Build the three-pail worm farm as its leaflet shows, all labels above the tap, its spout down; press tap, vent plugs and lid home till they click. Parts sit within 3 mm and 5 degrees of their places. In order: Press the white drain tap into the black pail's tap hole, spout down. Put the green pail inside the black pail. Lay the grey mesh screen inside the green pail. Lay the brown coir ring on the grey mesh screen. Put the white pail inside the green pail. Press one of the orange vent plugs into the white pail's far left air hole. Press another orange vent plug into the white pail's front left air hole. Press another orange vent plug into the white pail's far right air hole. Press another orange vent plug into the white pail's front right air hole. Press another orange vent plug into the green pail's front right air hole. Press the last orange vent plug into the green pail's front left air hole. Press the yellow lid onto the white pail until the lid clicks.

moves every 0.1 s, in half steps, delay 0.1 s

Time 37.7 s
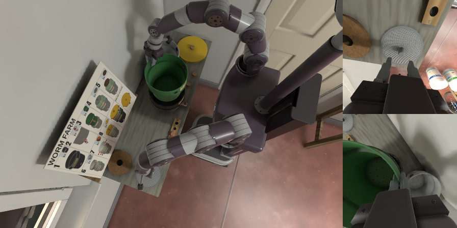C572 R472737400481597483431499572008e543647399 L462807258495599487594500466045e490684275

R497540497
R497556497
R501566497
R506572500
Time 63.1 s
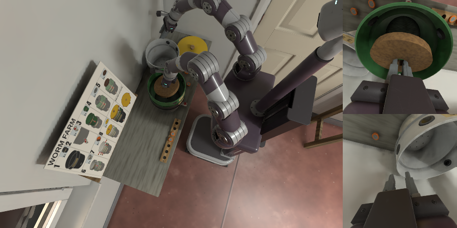C572 R482771473451587490518499402030e548676440 L489767381480598506467500406015e529655345

hold
hold
L501500496
L501500496
hold
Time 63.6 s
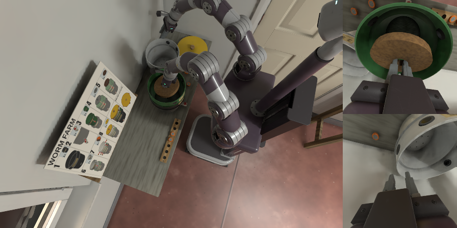C572 R482771473451587490518499402030e548676440 L489767381480598507467500406015e529655344

hold
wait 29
L499528496
L499560496
L499576496
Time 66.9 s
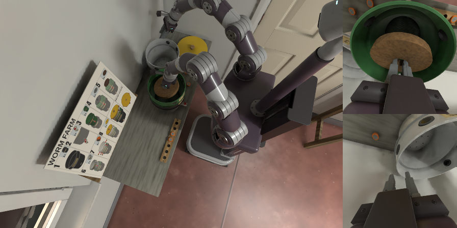C572 R482771473451587490518499402030e548676440 L489772381480598506467500406015e528657346

L499582498
L501584497
L501582497
L503562497
